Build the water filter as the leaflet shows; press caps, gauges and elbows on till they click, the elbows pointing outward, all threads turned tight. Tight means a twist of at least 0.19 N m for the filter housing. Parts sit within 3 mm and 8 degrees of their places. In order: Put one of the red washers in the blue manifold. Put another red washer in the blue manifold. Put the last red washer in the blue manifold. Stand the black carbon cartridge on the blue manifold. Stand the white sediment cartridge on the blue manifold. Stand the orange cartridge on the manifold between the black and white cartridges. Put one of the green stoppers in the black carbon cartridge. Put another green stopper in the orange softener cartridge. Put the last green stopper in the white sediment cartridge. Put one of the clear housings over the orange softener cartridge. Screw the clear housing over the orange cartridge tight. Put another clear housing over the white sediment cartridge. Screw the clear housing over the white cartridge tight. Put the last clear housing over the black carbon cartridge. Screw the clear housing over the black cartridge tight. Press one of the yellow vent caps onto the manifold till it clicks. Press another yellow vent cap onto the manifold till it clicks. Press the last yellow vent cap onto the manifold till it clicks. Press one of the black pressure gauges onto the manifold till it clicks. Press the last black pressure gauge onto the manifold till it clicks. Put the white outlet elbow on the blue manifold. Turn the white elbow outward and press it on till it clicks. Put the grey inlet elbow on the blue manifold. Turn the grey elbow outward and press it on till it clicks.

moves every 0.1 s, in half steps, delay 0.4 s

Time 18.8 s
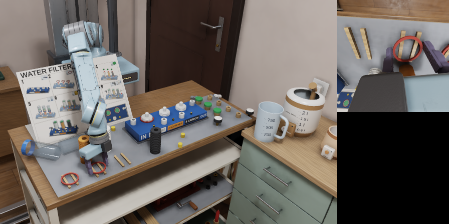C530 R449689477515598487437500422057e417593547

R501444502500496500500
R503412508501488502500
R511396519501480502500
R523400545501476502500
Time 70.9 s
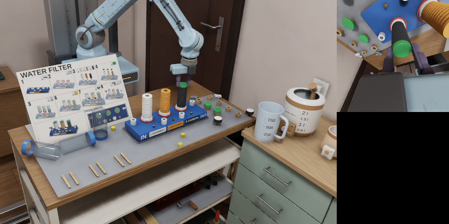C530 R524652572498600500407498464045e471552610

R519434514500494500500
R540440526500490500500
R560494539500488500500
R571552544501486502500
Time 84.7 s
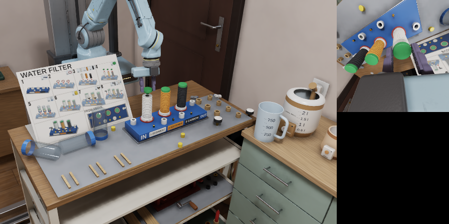C530 R487645543506598481406499465036e449540603

R500502500
R498506501499500503500
R499510503501500504500
R499512503501500504500
R498512501
R498510501501500502500
R501510502
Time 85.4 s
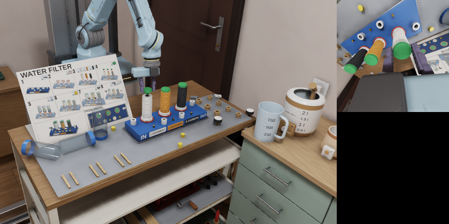C530 R487647544505598481406498465036e451541603

R502510499
R500510500
R500508500
R500508500
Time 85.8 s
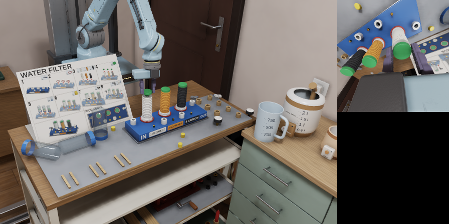C530 R487649544503598482407496465036e452542602

R500508500
R500506500
R500504500
hold
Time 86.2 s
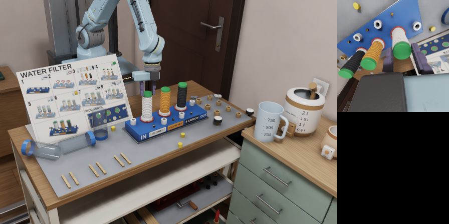C530 R487651544503598482407496465036e453543601

hold
R500500500
hold
hold
hold
R500500500500500500511
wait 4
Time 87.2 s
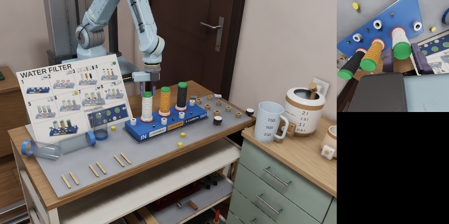C530 R487651544503598482407496465036e453543601

R503500501
R504496502
R502478503
R492460503500502500523
R462464494504506499500
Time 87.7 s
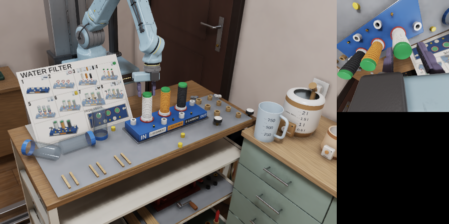C530 R487651544503598482407496465047e453543601

R430482482510510501500
R408504470513516501500
R402522469513518501500
R402530469516518502500
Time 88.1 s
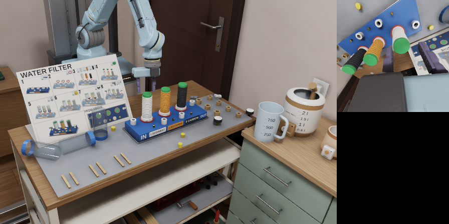C530 R484645544503598483406497466061e449540604

R401532468516520502500
R408528471511518502500
R421524476509512503500
R442518481507508503500
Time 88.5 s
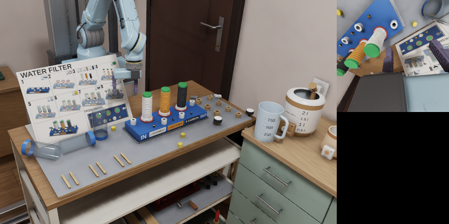C530 R464648538501600493402499478070e440540596

R461512485
R481506493500502500500
hold
hold
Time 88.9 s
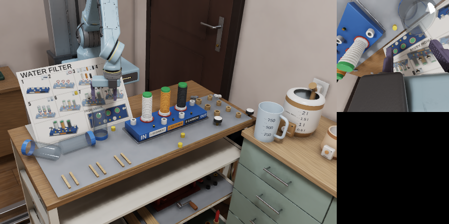C530 R447654532499600500401499489070e434543587

hold
hold
hold
hold
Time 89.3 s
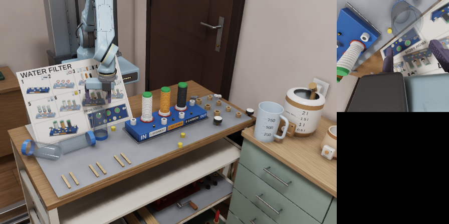C530 R444654532499600500401499489070e433543586

R500518493
R500538483502500499500
R504552473
R503556469
R499548474500502500500
R495534479500502500460
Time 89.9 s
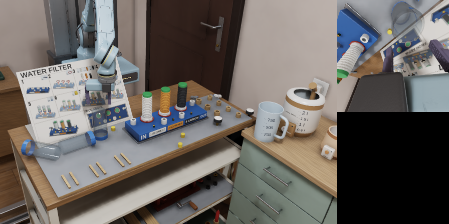C530 R444658530499600501401499489070e434546583

R495516489500500500460
R498504497500500500460
R498500501500500500460
R500500500500500500490
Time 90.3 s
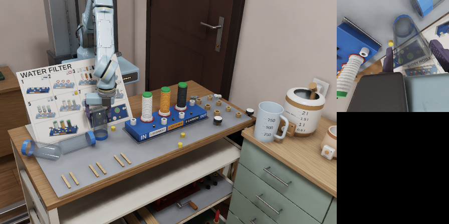C530 R444669524499600502400499490068e435554575

R500500500500500500490
R500496500500500500490
R501476502500498500500
R505450504500494500500
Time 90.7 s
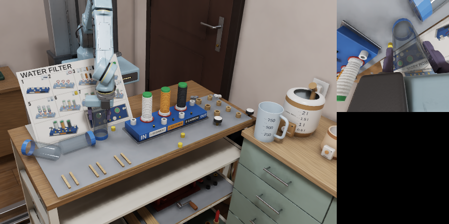C530 R444669524499600502401499490057e435555574

R516424513500486500500
R530412523500478500500
R547408534500470500500
R560414542500466500500
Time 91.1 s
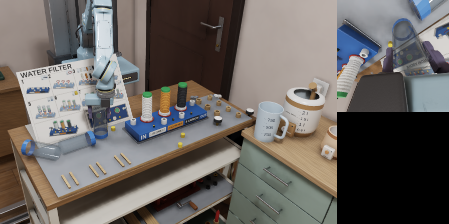C530 R444664524499600501401500488057e434551577

R566420547500462500500
R570424550500460500500
R570426550500458500500
R570430550503456501500
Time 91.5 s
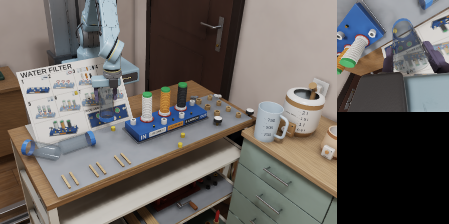C530 R454645531499600501405500468057e434541590

R570430550502454499500
R571428551500454500500
R569428552500456500500
R570430550502456499500
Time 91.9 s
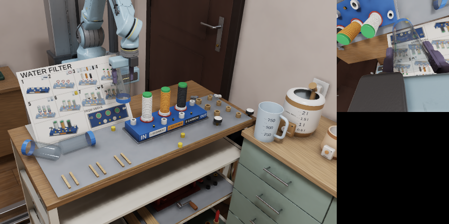C530 R469629542499600501420500440057e434535601

R573432552502456499500
R575442553500460500500
R572484553500462500500
R563530547502466499500
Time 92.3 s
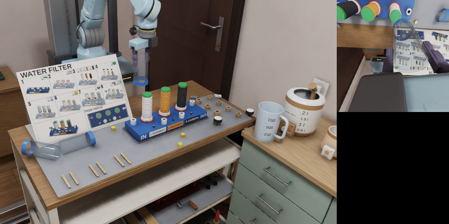C530 R484613553499600501445501416057e434531609

R543568529502470499500
R518580512499478498500
R504570502499486498500
R500548500500494500500
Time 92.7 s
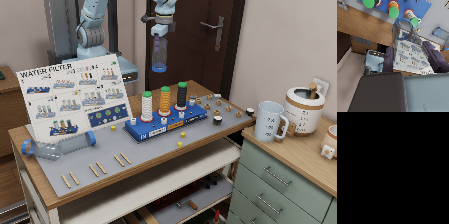C530 R500609564499600502472501404057e439532611

R500522500500498500500
R498506501
hold
hold
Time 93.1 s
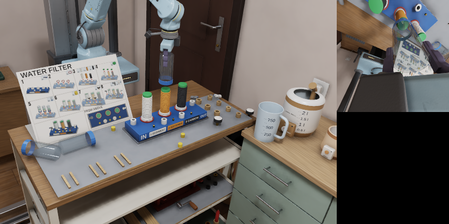C530 R502624565499600502484502401057e443535607

hold
hold
hold
R503518493
R505542489501500502500
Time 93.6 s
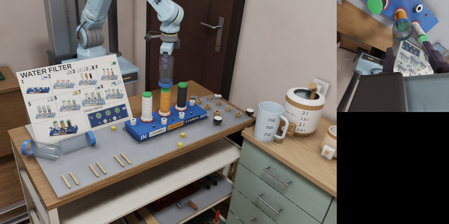C530 R502624565499600502484501401057e443535607

R504570492
R502584496
R500590500
R500588500
R500568500
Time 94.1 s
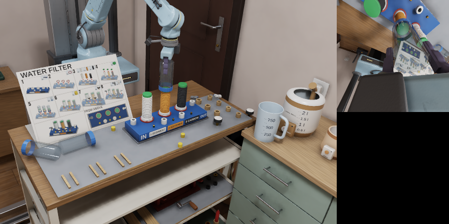C530 R503633564498600502484502401057e446539603

R499544498
R499522498
hold
hold
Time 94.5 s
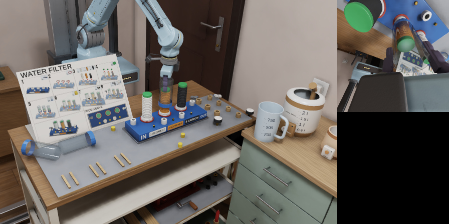C530 R503651564498600502484502401057e453545597

hold
hold
hold
hold
R499500503
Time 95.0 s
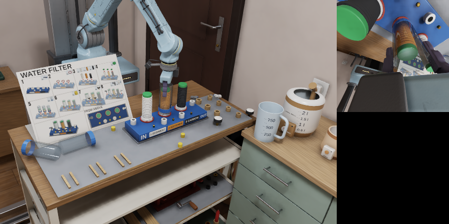C530 R503654564498600502484502401057e454547596

R499502503
R499506503498500501500
R498508501
R500510500
R500510500
R500508500
R502498499
